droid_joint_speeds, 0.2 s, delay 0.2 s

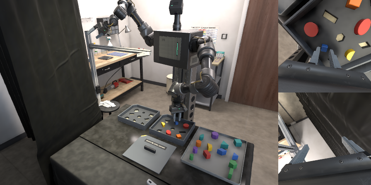R joints 161 32 -147 121 -81 -12 -130, 528 -471 657, 60 -62 -50, 80 44 41, 110. L joints 62 35 -112 122 -67 -39 53, 298 230 64, 0 0 -100, 86 -50 1, 30. Torso joints 858. Base. Camera 1201 874 815, -58 -69 -43, -75 66 -4

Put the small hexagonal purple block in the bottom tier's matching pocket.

[0.00, 0.02, -0.01, 0.00, 0.01, -0.02, -0.01, 0.00, 0.15, 0.57, 0.02, -0.25, 0.36, 0.29, -0.56, 0.73, 0.002, 0.000, 0.000, 0.00]
